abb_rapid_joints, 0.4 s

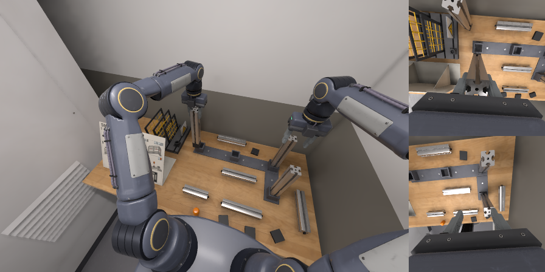R joints 9 26 29 81 -31 84 24, 491 -199 401, 0 0 -100, 0 -100 0, 65. L joints 7 41 20 62 -33 84 12, 579 243 350, -1 0 -100, -2 -100 0, 40. Torso joints 578. Base. Camera 49 24 839, 63 20 -75, 31 -95 0
T_ROB_R: MoveAbsJ [8.8,25.7,29.3,81.2,-31.4,83.9,24.3], vmax, fine, tool0;
T_ROB_R: g_MoveTo 64.9;
T_ROB_L: MoveAbsJ [7.2,40.5,19.7,62.4,-32.7,83.9,12.4], vmax, fine, tool0;
T_ROB_L: g_MoveTo 39.9;
Set_torso [578.0];
Set_base [0.0,0.0,0.0];

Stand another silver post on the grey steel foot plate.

T_ROB_R: MoveAbsJ [8.8,25.6,29.4,81.4,-31.4,83.9,24.3], vmax, fine, tool0;
T_ROB_L: MoveAbsJ [5.1,48.7,18.3,53.1,-33.8,84.0,12.1], vmax, fine, tool0;
T_ROB_L: g_MoveTo 29.9;
